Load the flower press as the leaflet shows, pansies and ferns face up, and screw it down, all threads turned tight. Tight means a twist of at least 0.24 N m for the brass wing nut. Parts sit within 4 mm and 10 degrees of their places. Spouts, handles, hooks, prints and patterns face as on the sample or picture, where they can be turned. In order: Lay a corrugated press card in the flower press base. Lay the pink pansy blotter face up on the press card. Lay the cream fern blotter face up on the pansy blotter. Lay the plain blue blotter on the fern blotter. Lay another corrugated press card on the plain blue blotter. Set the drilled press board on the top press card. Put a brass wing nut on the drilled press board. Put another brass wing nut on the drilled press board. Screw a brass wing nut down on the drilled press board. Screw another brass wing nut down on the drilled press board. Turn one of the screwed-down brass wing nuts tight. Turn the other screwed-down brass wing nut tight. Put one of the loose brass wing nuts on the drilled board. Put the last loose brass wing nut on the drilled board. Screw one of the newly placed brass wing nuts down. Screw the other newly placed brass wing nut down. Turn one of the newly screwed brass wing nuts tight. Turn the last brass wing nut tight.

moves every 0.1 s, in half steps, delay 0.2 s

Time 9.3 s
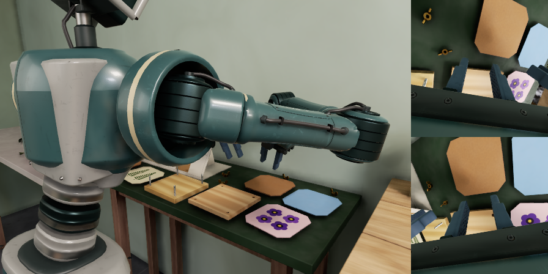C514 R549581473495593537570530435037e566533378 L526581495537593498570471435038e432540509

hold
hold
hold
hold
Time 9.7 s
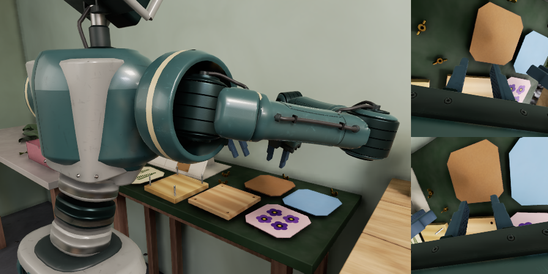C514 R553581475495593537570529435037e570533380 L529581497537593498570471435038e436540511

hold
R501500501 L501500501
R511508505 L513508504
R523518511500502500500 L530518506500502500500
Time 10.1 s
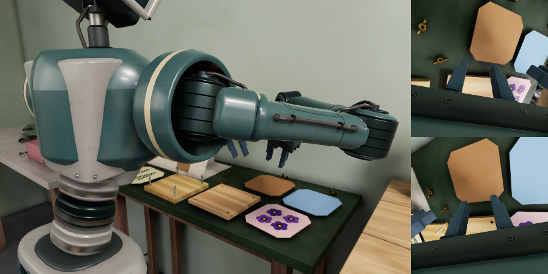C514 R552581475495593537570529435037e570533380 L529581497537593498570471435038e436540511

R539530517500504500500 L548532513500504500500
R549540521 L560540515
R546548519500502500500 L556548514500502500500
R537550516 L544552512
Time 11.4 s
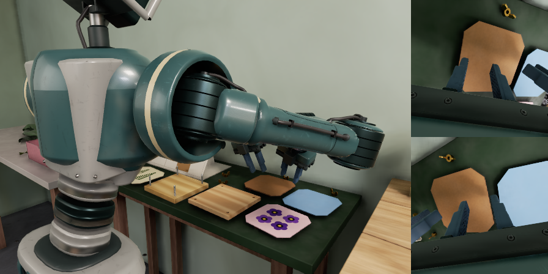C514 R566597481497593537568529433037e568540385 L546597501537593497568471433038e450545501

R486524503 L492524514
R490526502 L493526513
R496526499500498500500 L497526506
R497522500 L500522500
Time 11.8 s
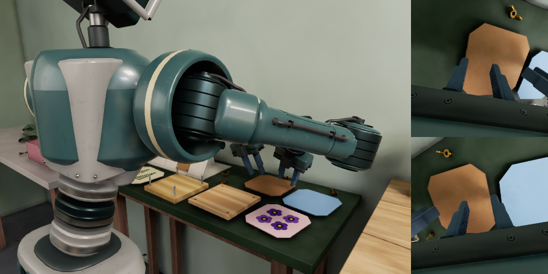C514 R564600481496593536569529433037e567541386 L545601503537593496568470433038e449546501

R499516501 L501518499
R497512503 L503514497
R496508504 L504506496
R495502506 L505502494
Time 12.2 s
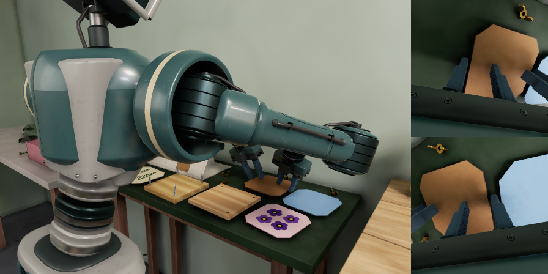C514 R563605481496593536569529434037e566543386 L544606504537593497568470433038e449548500

R495500506 L507500493
R493500507 L508500491
L508498491
hold
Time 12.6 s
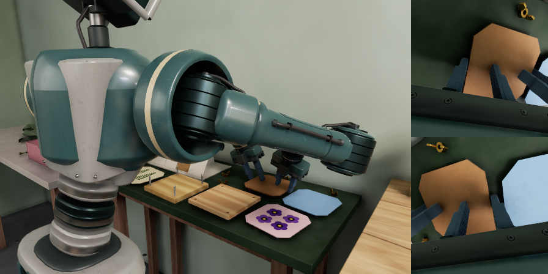C514 R562606482496593536569528434038e566544387 L545607503537593497568471433038e450549500

R492500506
hold
R492496506 L505496491
R492482506 L505480491
R492462506 L505460491
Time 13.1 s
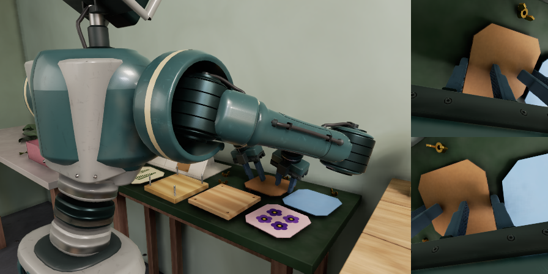C514 R562606482497594535569527433038e566544388 L545607503536593498568471433039e451548499

R489442506 L503442491
R483434503 L497434489
R459446491 L471446478
R430464481 L443462468500502497500
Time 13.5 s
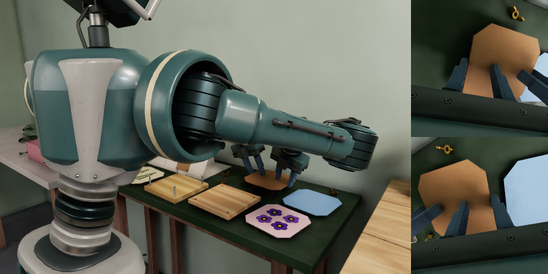C514 R562599482497594535569527433038e567541387 L545599503536593498569472433039e450545501

R412480474 L421480461
R403492472e503498489 L414494457499500499500
R400498472500496503500 L410500459
R399498476 L408498463
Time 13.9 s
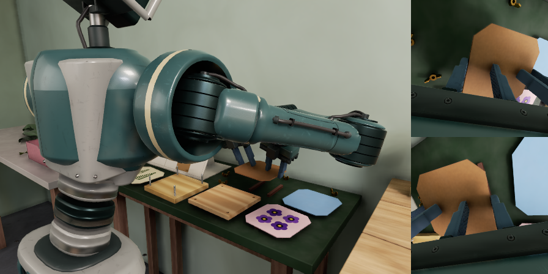C514 R550591478497593535569527433038e568538384 L533591498537593498568471433039e439544508

R395500483 L407498473499500499500
R395500492 L406500483
R394500504503496503500 L405500493
R394498516 L404500503
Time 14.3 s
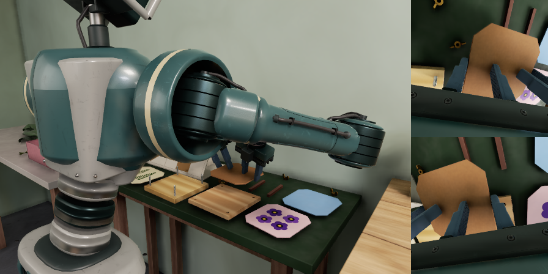C514 R530591472497594535570527434038e568539385 L513591492537593499569472433039e421545514

R399498525 L407500514497500497500
R400498532e460510580 L410500522
R401498538500498503500 L412498526499500499500
R402498539 L413500528
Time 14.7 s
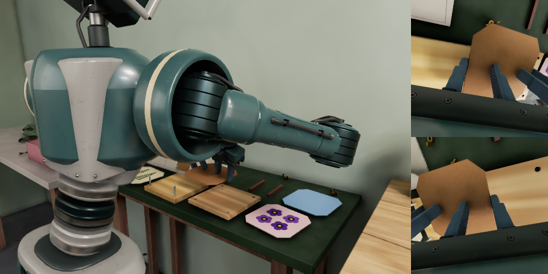C514 R509591473497593536571527435038e562543398 L491591493537593499569471434039e399544515

R412502535 L423502523499500499500
R423506529503498503500 L435506519
R443508523 L455510513
R461510518 L470512505
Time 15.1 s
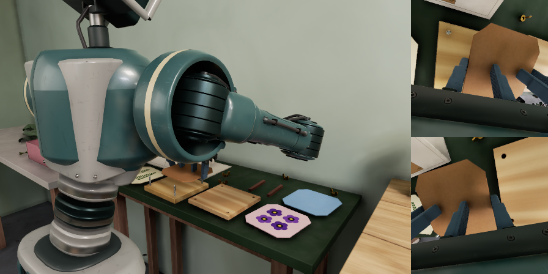C514 R490591480497594535571526435038e551545415 L472591500537593499570471435039e377538511

R476506511 L487508499
hold
R493498504
hold
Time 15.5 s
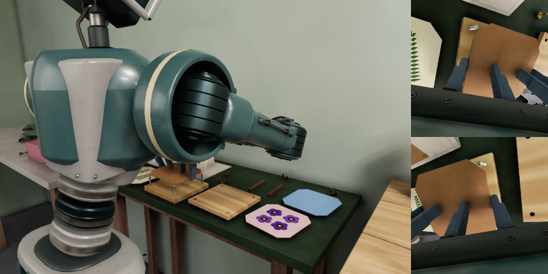C514 R482593483497594535571527435038e545547420 L464593503537593499570471435039e369534508

hold
R495500506500498503500 L505504494496500499500
R495504506500496503500 L505508494494500497500
R495506506500496503500 L504510493494500497500
R493508504499498501500 L504510493494500497500
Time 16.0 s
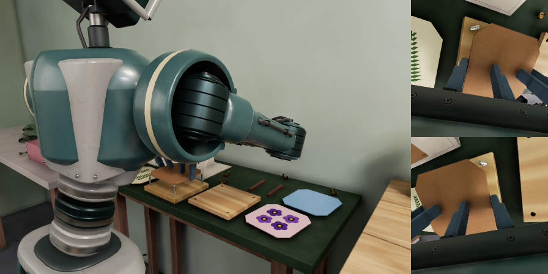C514 R482594484497594534571526435038e545547420 L464594504537593498571471435039e369535508

R493510504 L504512493
R493514504 L505516491497500497500
R494520503 L507522493
R494524503 L507526493
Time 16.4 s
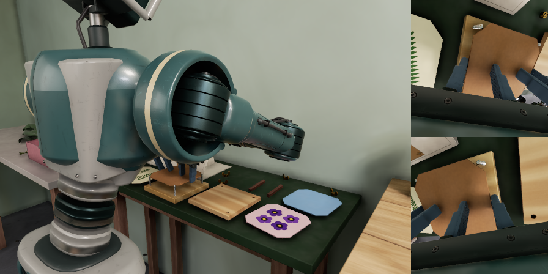C514 R481596484497595532572525435038e544548421 L464597504537593497571470436039e369535507

R493522504 L507524493
R493518504 L507520493
R493510504 Le506500503
L504504493
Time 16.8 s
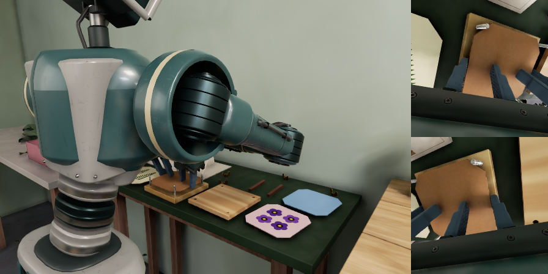C514 R482601484497595532572525435038e544550420 L464602503537593497571470436039e369537507

hold
hold
R496498502 L504502496
R499498501 L501500499
R500500500 L501500501
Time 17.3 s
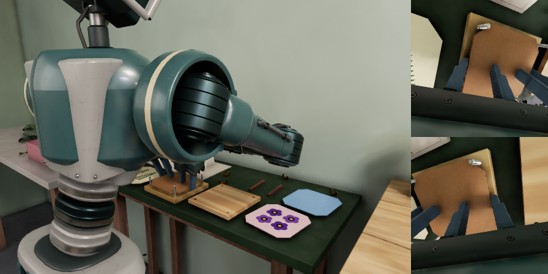C514 R482602484497595533572525435038e544551419 L464603503537593497571470436038e370537508

R501500499 L499500504
R503500497 L496500504
R504500496 L494500503
hold
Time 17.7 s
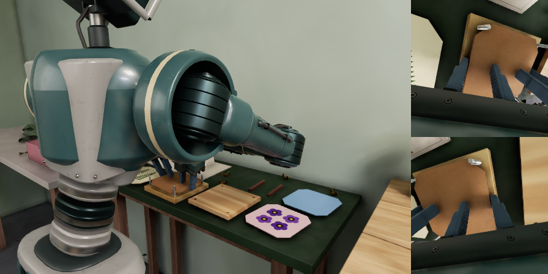C514 R482602483496594533572526436037e544551419 L464602504538592496571469436038e369536507

hold
hold
R501482499 L500482500
R501462499 L500462500
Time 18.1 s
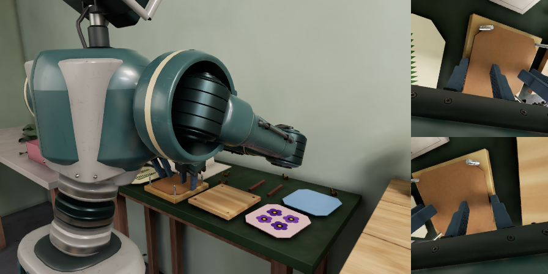C514 R482602483495594533572526436037e545551418 L463602504538592496570468436038e369536507

R507442496 L504444496
R514434488499500501500e521464498 L514436488
R539454468e540470472 L539454471499502501500
R561484447499502501500 L564482450497504503500
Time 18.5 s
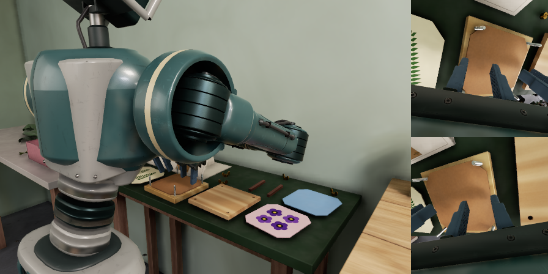C514 R483595482496594533572526436037e546548418 L463595504538592496571468437038e368534507

R573498440500504503500 L575498441500506503500
R573502437 L576502440
R573502437499502501500 L575502441499504501500e601528518
R572502439499504501500 L575502441499504501500
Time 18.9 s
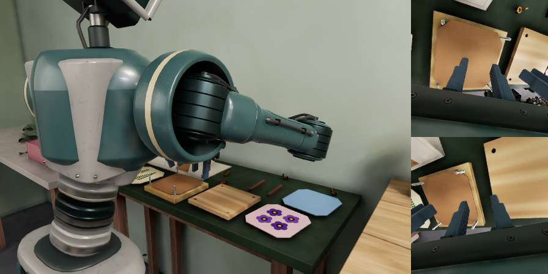C514 R495589473495594533571527435037e557544407 L476589495537593494569469435038e382539513

R575504439 L576502440499504501500
R573504437499502501500 L576502440499504501500
R572502439499504501500e524474396 L575502441499504501500
R573502437e517466395 L575502439499504501500
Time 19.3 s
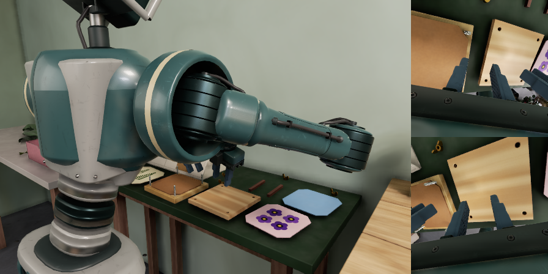C514 R511589459494594533569528433037e567542386 L493590481535593493568469433038e405545515

R575502439499502501500e506470395 L575502439499504501500
R575502439499504501500 L575502441500504500500
R573502437 L576502440500504500500
R572504439499502501500 L576502440499504501500
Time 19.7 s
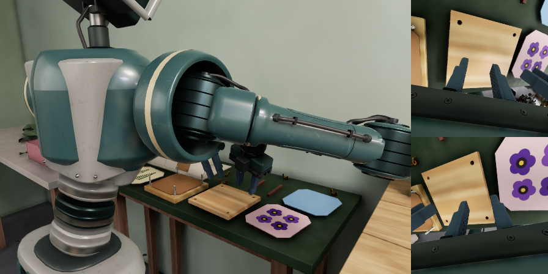C514 R527590445493594532567528431037e570536362 L509590468533594491566470431038e427549511

R573502440499504501500 L575502441499504501500
R572504441 L571506443499504501500
R558518450499502501500 L559518452
R546532461 L548530460500502500500
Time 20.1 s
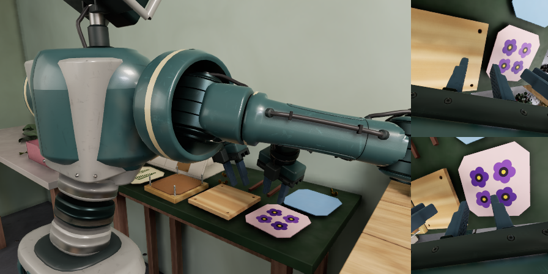C514 R544591431493595532565529429037e567529341 L526591455532594490564471429038e447549501

R530536477 L530534477
R515530490 L514530488
R504518496 L506518497499500499500
hold
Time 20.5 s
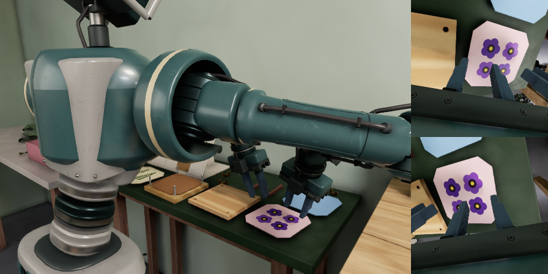C514 R554596423492595531564529429037e563526332 L537596446531595489563471428038e457551492

hold
hold
R501512499500502500500 L499512501503500500500
R501524499 L499524501
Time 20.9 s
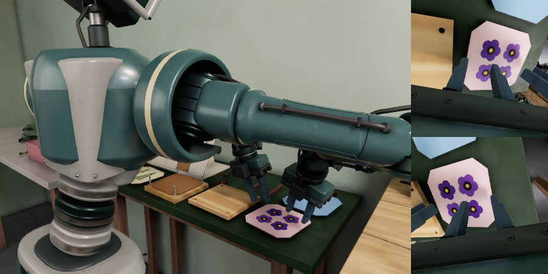C514 R555599422492595531564529429037e563527332 L538599446531594489563471428038e457552491

R501528499 L499526501
R500524500 L500524500
R499520501 L500522497
R497516503 L501516496
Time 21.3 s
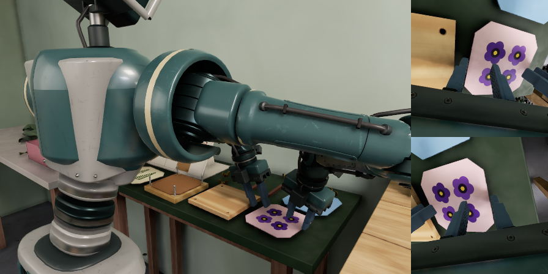C514 R555603422493595531563529428037e563528332 L537603446531594490563472428038e457553491

R496508504 L504508496
R495502506 L505502494
R493500507 L507500493
R492500509 L508500491
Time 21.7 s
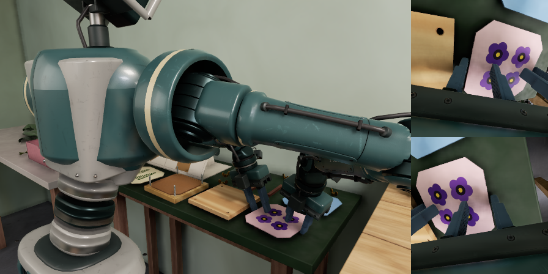C514 R554606423493595531563529428037e563529333 L538606445531594490563472428038e457555490

L507500490
L505500491499502499500
hold
hold
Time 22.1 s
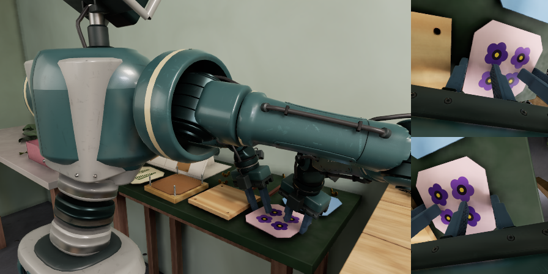C514 R554606423494595530563527427038e564530334 L539606445530595491563473427039e458554489

R492482509 L505482491
R492462509 L505462491
R492444509 L504442493
R483436512 L496434496
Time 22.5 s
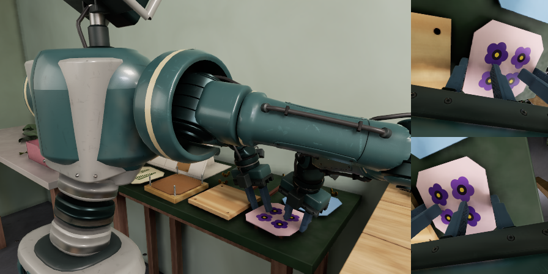C514 R554604423494595530563527427038e564530334 L539604445530595491563474427039e458554489

R464446529 L475444515497500497500
R442466550504496504500e520510546 L451464534497498497500
R427482563e525522570 L436480547497498497500
R420492567503496503500e525530584 L429492551497498497500
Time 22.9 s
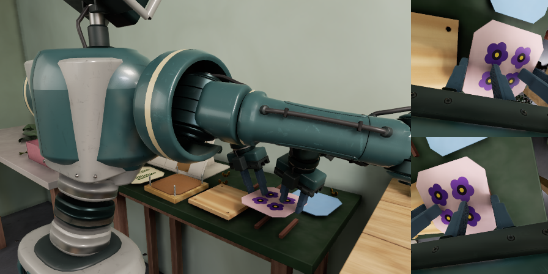C514 R550592426494595530563527428038e564528334 L534593448530595492564474428039e457549493

R417498567503494503500e521532594 L426498552497498497500
R417498570503494503500 L428498553497496497500
R417498570 L427498554
R417498567504496504500 L425498553497498497500e408490537
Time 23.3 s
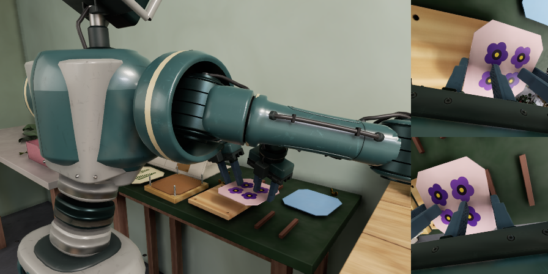C514 R534591439493595530566527429038e569533351 L518591461531595492565473429039e442549505

R417498567504494504500 L426498552497498497500
R418498569503494503500 L428498553499498499500
R418498569 L428498553499496499500
R418498569503496503500e469514603 L428498553497496497500
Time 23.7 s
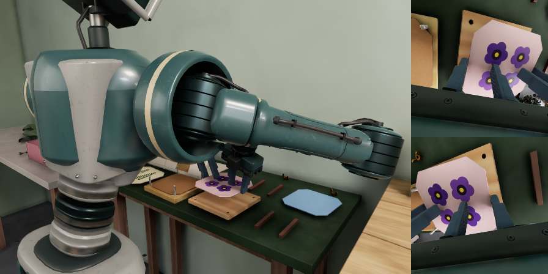C514 R520591451492595531567528431038e569540374 L503591472531595493567473431039e421548513

R417496567 L426500552497498497500
R417496567503494503500 L426500552497498497500
R417498567 L429498551497498497500
R420498567504496504500 L431498550497498497500
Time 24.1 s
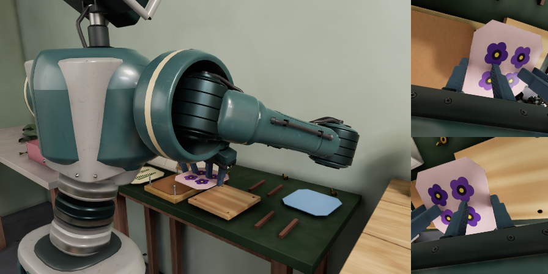C514 R501591467492595530569527433038e563543396 L484591487531595493569473433039e399544515

R427500560504496504500 L439502544497498497500
R435504551 L449506537
R452508540 L464510524
R464510529 L478510515
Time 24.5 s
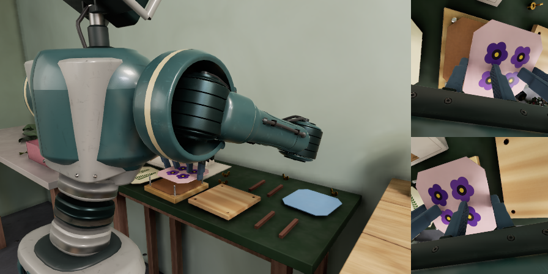C514 R486591479491595530571527435038e552546414 L468592499531595494571473435039e379538512

R478506518 L492506503
hold
hold
R492502506502498504500 L505504491497500500500
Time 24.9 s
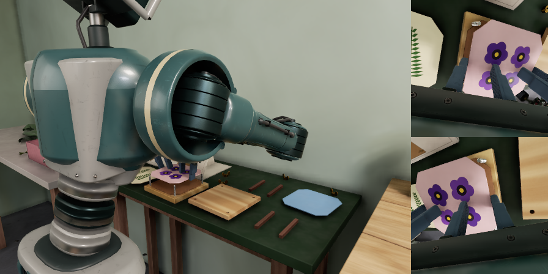C514 R481593483491595530571527435038e546547419 L463594503531595494571473435039e371535509

R492508506502498507500 L505510491
R492512506 L507512490496502499500
R493512504 L508512491
R492516506 L508518491
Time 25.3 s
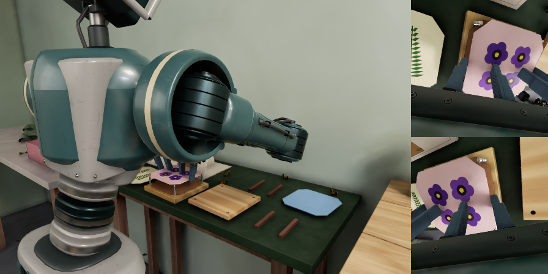C514 R481595483489595529571528435038e546548419 L463595503530595494572474436039e372535509

R492522506503500503500 L507524490
R493522504 L507524490497500497500
R493518504 L508518491
R492510506 L508510491
